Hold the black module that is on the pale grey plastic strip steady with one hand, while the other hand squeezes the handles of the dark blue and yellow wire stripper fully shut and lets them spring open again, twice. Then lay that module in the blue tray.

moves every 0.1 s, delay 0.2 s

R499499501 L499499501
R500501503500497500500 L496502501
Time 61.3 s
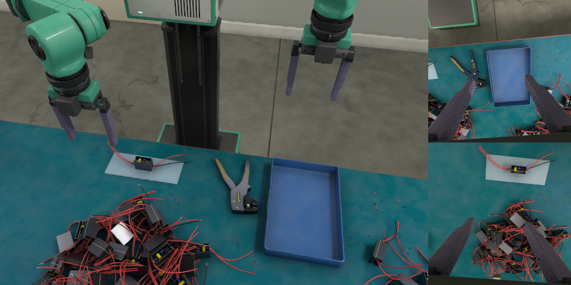C549 R439639375500600500598500482080e401589439 L552623391500600500598500482080e582583457

R503505506500493500500 L492508500500499500500
R505509510500488500500 L487515499500497500500
R506511512500484500500 L482521499500496500500e498503493
R507512513500482499500 L478525498499495500500e497506490
R507513513500481499500 L477527497499495500500e496501490
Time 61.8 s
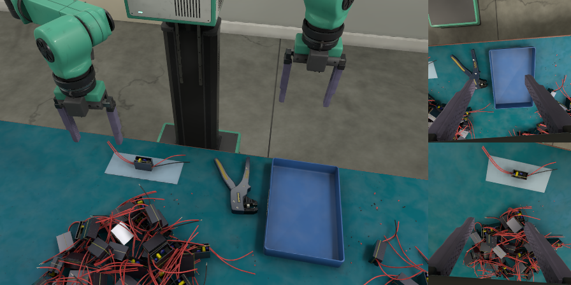C549 R441642378499600500600501499080e399591439 L547629390500600501599500485080e581583455

R508514513500481500500 L477527497499495500500e495498489
R508513513500481500500 L477528497499495500500e493499486
R508513513500481500500 L477528497499495501500
R507513513500481500500 L476527497499496501500
R507513513500482500500 L476527497499496500500
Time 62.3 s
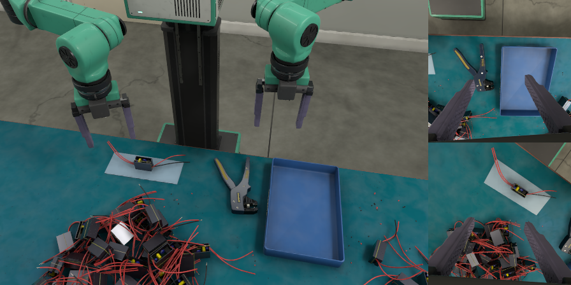C549 R446651385500600500593500538080e396594441 L533647388500600500600500496080e578583449

R507513513500482500472 L477528497499495500500
R508513513500481499500 L477528497499495501500
R508513513500481499500 L477528497499495501500
R507513513501482500500 L480529497499495500500
R507514512500482500500 L483530497499495500500
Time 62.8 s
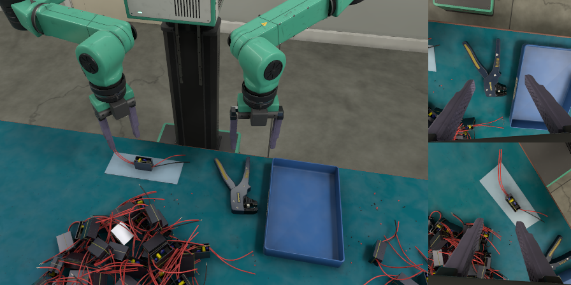C549 R450657391500600500576500565052e395598442 L522661386500600500600500504080e571583439

R507515510500481500500e501503500 L488530498499496501500
R506516509500481500500 L493527499499496501500e492512490
R505516508500481500500 L497522500499496500500e496514494
R503518508500482500500 L499516500e497511496
R502518505500482499500 L499509500499499500500e497506497
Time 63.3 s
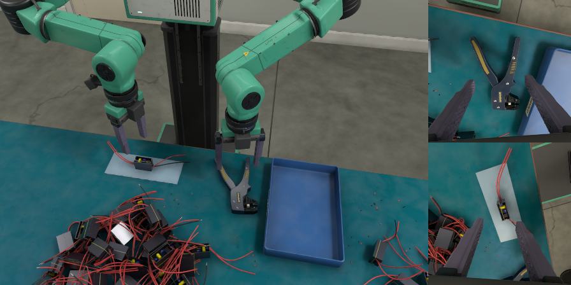C549 R454666396500600500548500588052e395601442 L516677385500600500599500512080e566588432

R501518504500482499500 Le498503498
R500515502500485500500 L500499501
R500511502500489500500
R500506501499494500500
R499502501499498500500
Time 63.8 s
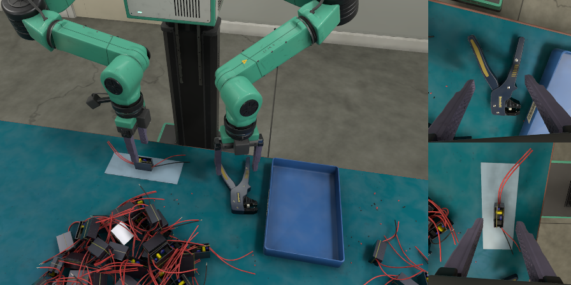C549 R455675397500600501521499598052e396604442 L516679385500600500599500513080e566589432

hold
hold
R500499501500500500500
hold
hold
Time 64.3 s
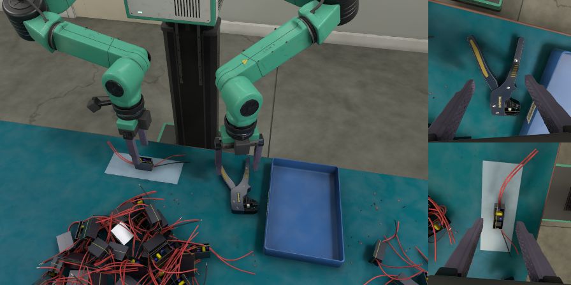C549 R454676397500600500519500598052e396604442 L516679385500600500599500513080e566589432

L499498502
R499499501
hold
hold
R500501501 L500500500
R500508500 L500507500
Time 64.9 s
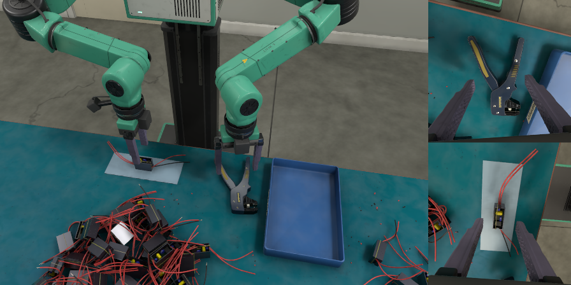C549 R455676397500600500519500598052e396604442 L516679385500600500599500513080e566589432

R500516500 L500514500
R500521500 L500517500501500501500
R500521500 L499516500
R500517501 L499513501
R500513502 L500510501
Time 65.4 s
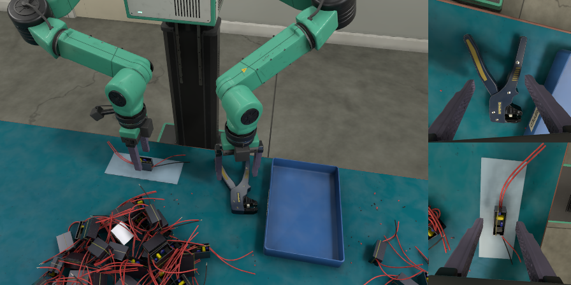C549 R455685396500600501519499598052e398608442 L516686385499600501599500513080e564592430

R499507502 L500505501
L499501501
hold
R500499500499500500460
R500499500499500500460
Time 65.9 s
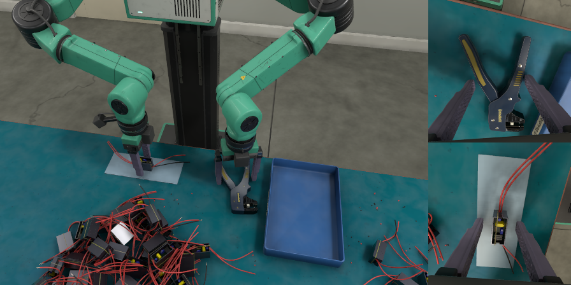C549 R455688397500600500519500598052e398610443 L516689385499600501599501513080e564593430

R500499501500500500460 L500499501
R499499502500500500479
hold
hold
hold
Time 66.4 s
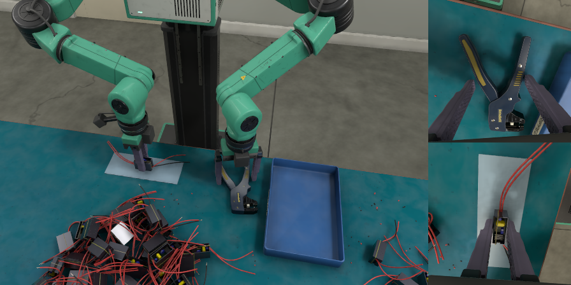C549 R455688397500600500519500598020e398610443 L516689385499600501599501513080e564593430

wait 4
R499498501
hold
hold
hold
L500499501500500500460
L500499501500500500460
L499499501499500500460
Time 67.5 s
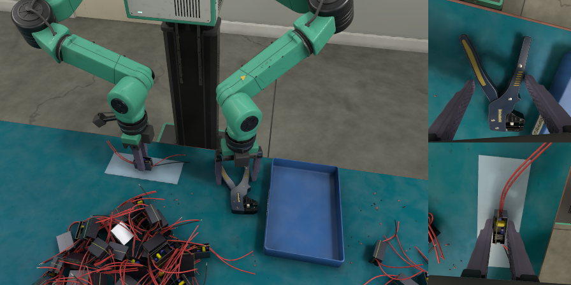C549 R455688397500600500519500598020e398610443 L516689385499600501599501513080e564593430

L499499501499500499472
hold
L500499501500500500500
hold
hold
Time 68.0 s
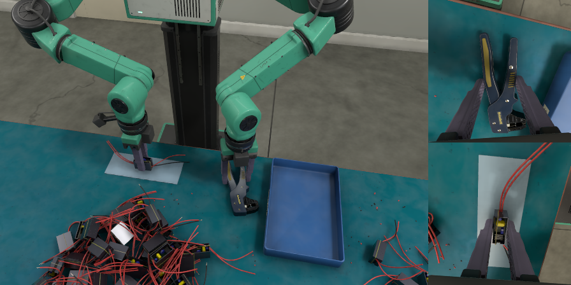C549 R455688397500600500519500598020e398610443 L516689385500600500599500513050e564593430

L500499501500500500531
hold
hold
hold
L499499501500500500460
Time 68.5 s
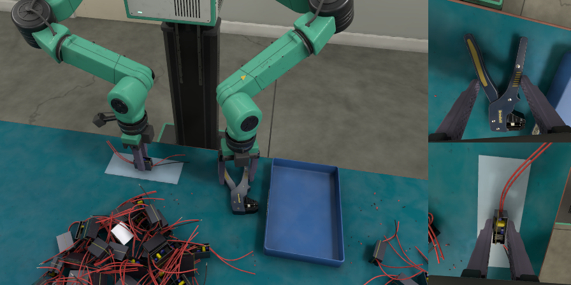C549 R455688397500600500519500598020e398610443 L516689384499600500599501513080e564593430

L499499501500500500460
L499499501500500500460
L499499501500500500469
L500499501
hold
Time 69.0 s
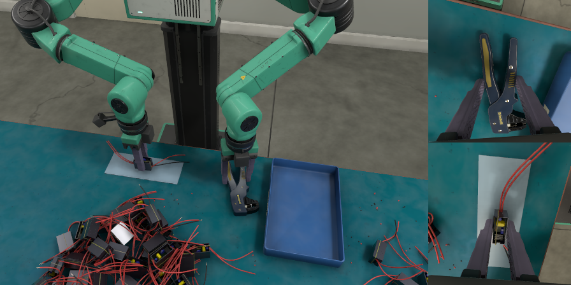C549 R455688397500600500519500598020e398610443 L516689385499600501599501513050e564593430

hold
hold
L500499501500500500531
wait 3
L499499501
hold
hold
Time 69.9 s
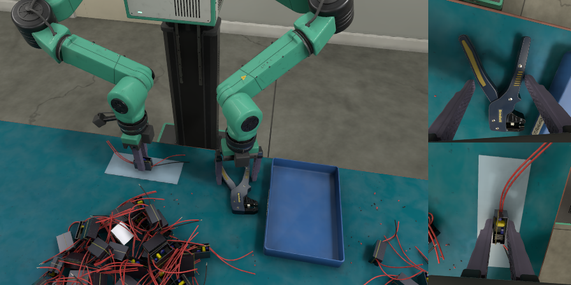C549 R455688397500600500519500598020e398610443 L516689384499600501599501513080e564593430

hold
R500499501500500500532 L500488501499501500500
L499476501499503500500
L498473502499509500500
L496476502499515501500
R499496501 L492478501499517502500e503491503
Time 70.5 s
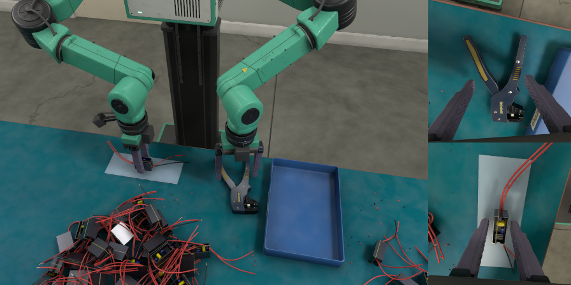C549 R455688397500600500519500598052e398610443 L516681385499600499600501506080e566591432

R499491501 L489480502499518501500e498491499
R498477501 L484484504498518501500e496493497
R495465502 L480488505498518502500
R482465505 L477491505498518502500
R467474509e473485514 L476496506499518501500
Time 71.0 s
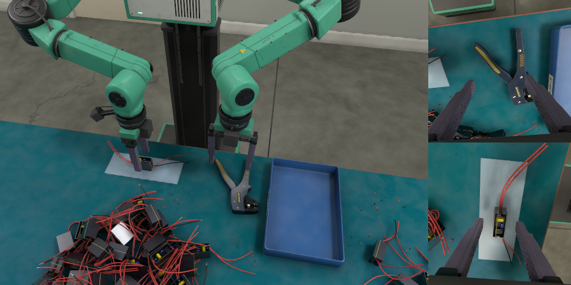C549 R454679397500600500519500598052e396606443 L509672386495600497596504472080e566587432

R456483511e468488521 L476498506499518501500
R452490512e468491525 L476499505498518502500
R451494512e470494528 L476499505498519502500
R452494512e474494528 L476499505498518502472
R452494512e476492530 L477499506498518502500
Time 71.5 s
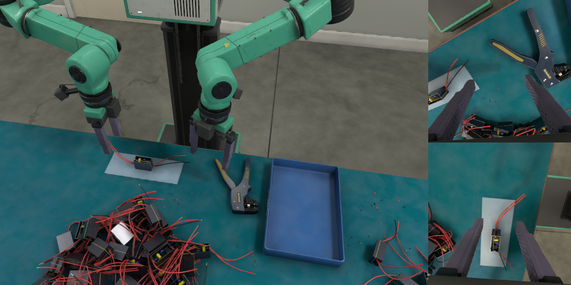C549 R431670402500600499519501598052e379600455 L496671388491600497581505441080e561586428

R452495512 L477500506498518502500
R453494512 L477499505498518502500
R457495511 L477499505498518502500
R467496509 L477499506498518502500
R478497506 L477500506498518502500
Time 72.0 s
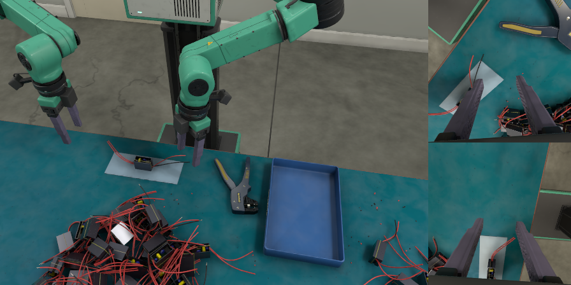C549 R406668408500600499519501598052e368597472 L483671391487599497556505417052e554587423

R489498503 L478500505499518503500
L478499505499518503500
R500499501 L477499505498518502500e484499493
L477500506498518502500e482498493
L478501506498518502500
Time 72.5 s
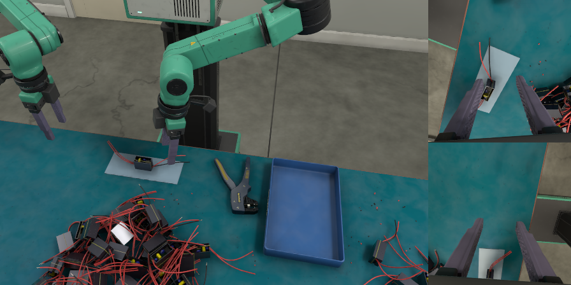C549 R400667410500600500519500598052e366597476 L470671393483598500524504403052e546587420

L478501506498518502500
L479504505498517502500
L482507505498516502500
L488507504498513502500
L494507502499509501500
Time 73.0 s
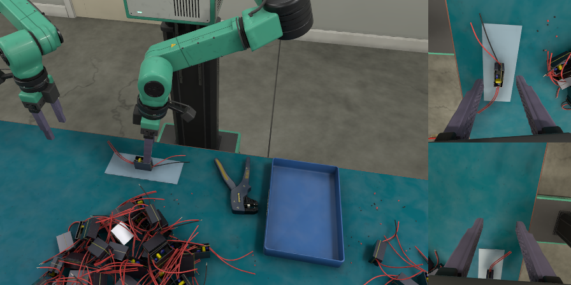C549 R400667410500600500519500598052e366597476 L458674396480598503491501400052e537589417

L497504501499505501500
hold
hold
hold
hold
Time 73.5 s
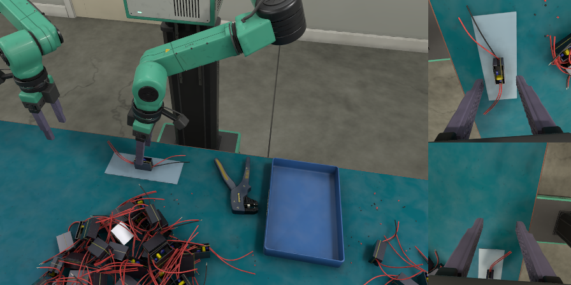C549 R400667410500600500519500598052e366597476 L456676396479598503482499402052e535591416

L501499501
R502499500 L502499501
hold
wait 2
L499509501500501500500
L497518502
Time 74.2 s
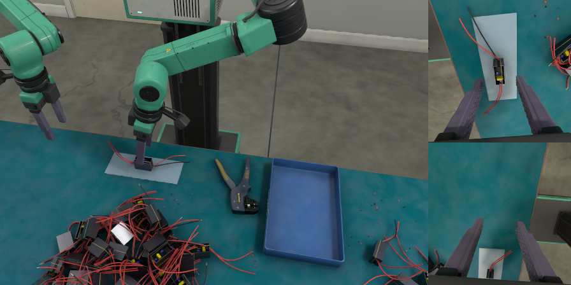C549 R400667409500600500519500598052e366597476 L457676396479598503482499402052e536591416

L496521502501501499500
L496520502
L497517502
L499513502e495505500
L500507501e497501500
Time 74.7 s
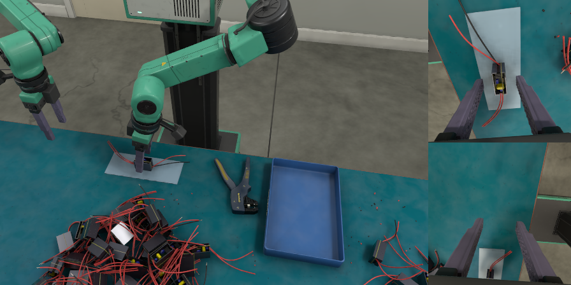C549 R400667409500600500519500598052e366597476 L454686397480598505480501402052e531597416

hold
hold
L501499501500500500460
L501499501500501500460
L500499501500501500466
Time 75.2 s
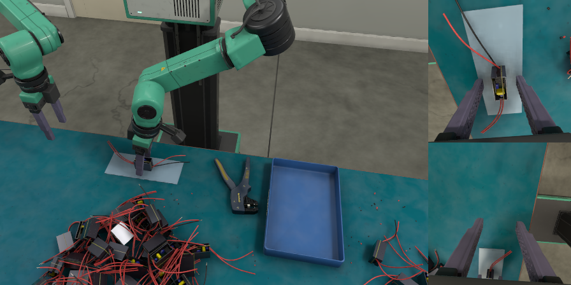C549 R400667409500600500519500598052e366597476 L454688397480598505480501402044e530597416

hold
hold
hold
L502487501500497501500
L503473500500494501500
L509462497500491500500
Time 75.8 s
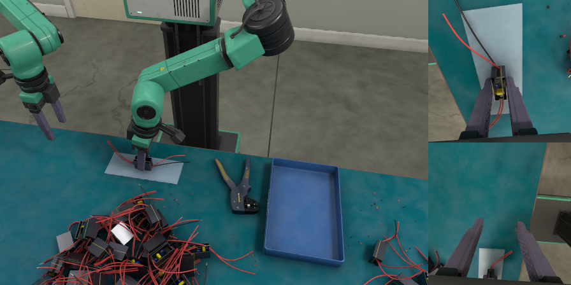C549 R400667409500600500519500598052e366597476 L454688397480598505480501402020e531596416

L518458494500487499500
L532468490500484499500e529481508
R501499501 L544481485500484500500e535488512
L550492483501484500500e537496515
L552498483501484500500e535500517
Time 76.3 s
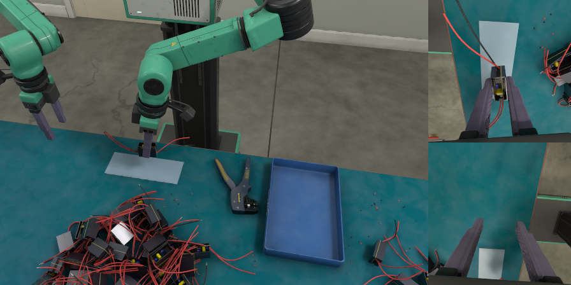C549 R400667410500600500519500598052e366596476 L464670393479598499503500400020e546587419

L551500482500483499500e530500517
L551500483500483499500e527500518
L551500483500484499500
L551500483500484500500
L551500482500484500500
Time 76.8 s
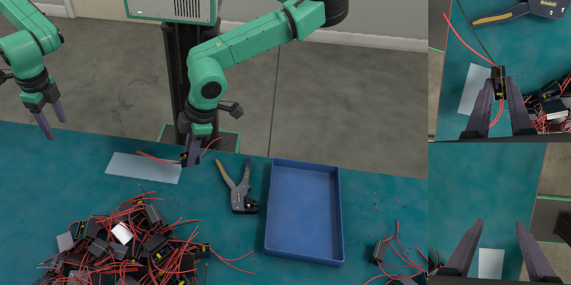C549 R400667410500600500519500598052e366597476 L492669383480598493534500406020e563587430

L551500482500484499500
L550500483500484499500
L550500483500484499500e510500512
L550499483500484499500
L550500483499484499500
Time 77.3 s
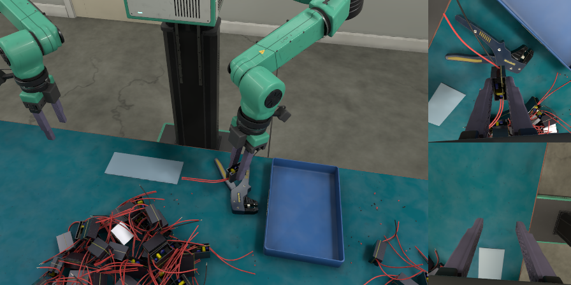C549 R400667409500600500519500598052e366597476 L520669373483598488560501420020e572589439

L550502483499483500500
L550505483500483500500
L548509484500484499500
L544511485499486499500
Re500499499 L534510489499489499500e495501493
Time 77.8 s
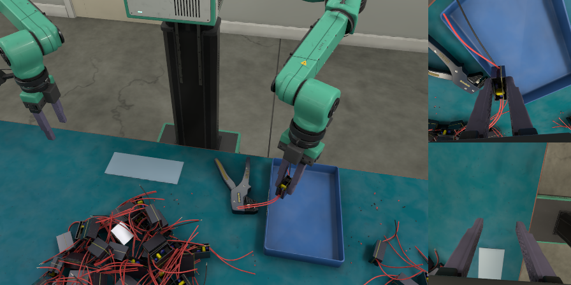C549 R400667410500600500519500598052e366597476 L547671363487598484582501442020e574591442

L523507493499492499500
L511503497499496499500
L503501500500498500500
L500499501
hold
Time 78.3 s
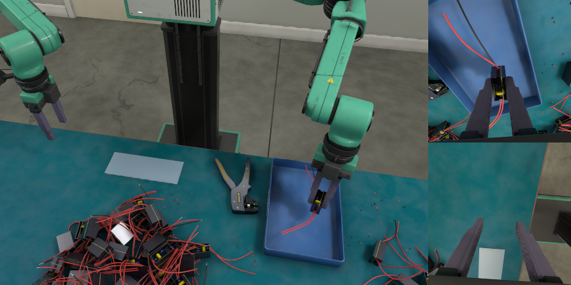C549 R400667409500600500519500598052e366596476 L561676358491598481590500456020e573592440

hold
hold
hold
L498499502
hold
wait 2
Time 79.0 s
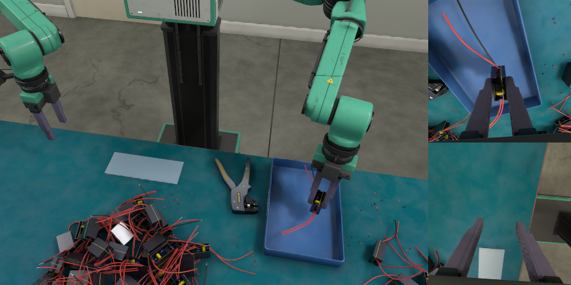C549 R400667410500600500519500598052e366596476 L560676359491598481590500456020e573592440

L500509501500501500500
L500519500
L499521500
L500518501
L500514501
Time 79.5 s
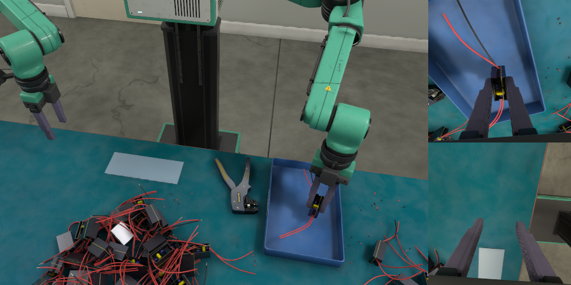C549 R400667409500600500519500598052e366596476 L560682358490598482590501455020e571594438

L499510501
L500505501
hold
hold
L499499501500500500522
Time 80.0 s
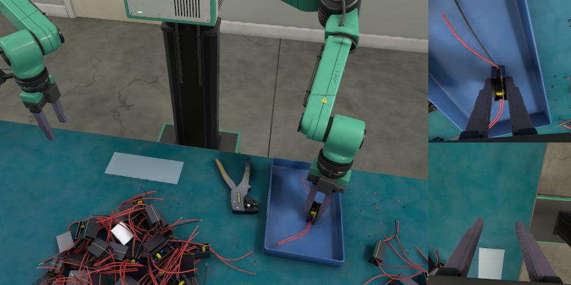C549 R400667410500600500519500598052e366596476 L560687358490598482590500456020e570595436

hold
hold
hold
L500498502
L501490503
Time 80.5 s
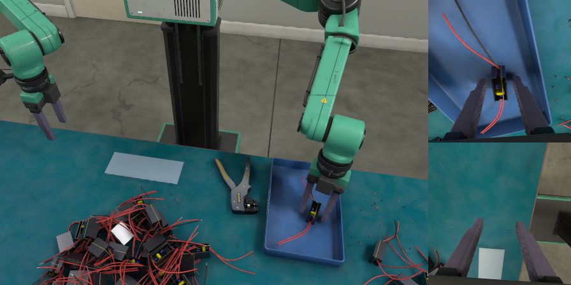C549 R400667409500600500519500598052e366596476 L560687358490598482590501456042e570595436

L502481504
L503470507
L503461508
L504459509
L504462508
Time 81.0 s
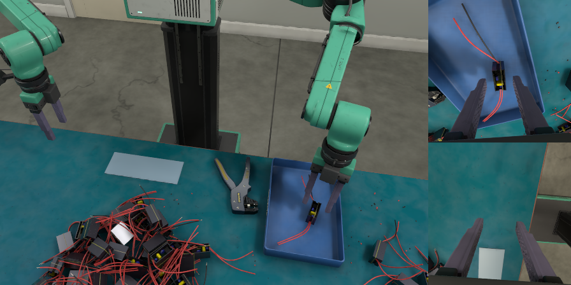C549 R400667409500600500519500598052e366596476 L561675360490598481590500456042e575592442

L503470507
L501479505
L501489503
hold
hold
